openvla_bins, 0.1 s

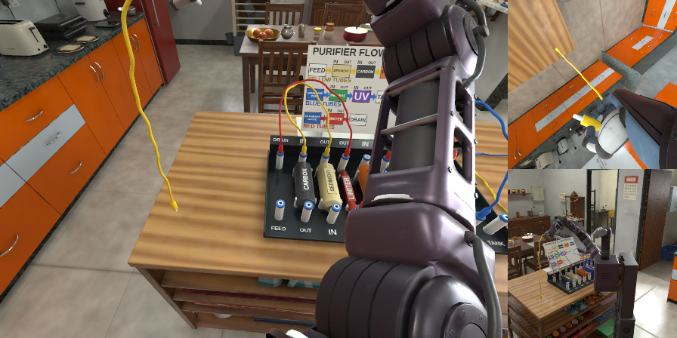R -109 -271 351, -57 -30 77, -54 84 -6, 3, tips 13 28 90, 15 48 91, 5 38 53, -8 36 47, -18 35 43. Base. Head -41 46. Camera 610, 0 -70 -72

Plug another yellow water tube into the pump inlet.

128 128 128 128 128 128 0 128 128 128 128 128 128 128 128 128 128 128 128 128 128 128 128 128 128 128 128
